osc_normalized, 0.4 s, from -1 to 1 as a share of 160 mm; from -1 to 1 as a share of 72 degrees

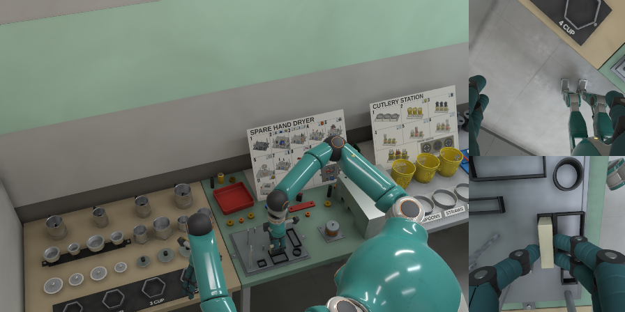R 433 -4 915, -2 1 -100, -81 58 2, 12, tips 0 -15 145, 12 14 147, -12 14 147. L 484 328 1085, 0 0 -100, 0 -100 0, 126, tips 0 75 145, 12 -74 147, -12 -74 147. Base. Camera -95 947 2346, 44 -59 -68, -81 -59 -1

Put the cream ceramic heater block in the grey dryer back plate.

[0.000, 0.000, 0.000, 0.000, 0.000, 0.000, 0.23, 0.000, -0.123, 0.001, 0.000, 0.123, 0.001, 0.000, 0.123, 0.001, 0.000, 0.000, 0.000, 0.000, 0.000, 0.000, -1.00, 0.000, 0.000, 0.000, 0.000, 0.000, 0.000, 0.000, 0.000, 0.000, 0.000, 0.000, 0.000]
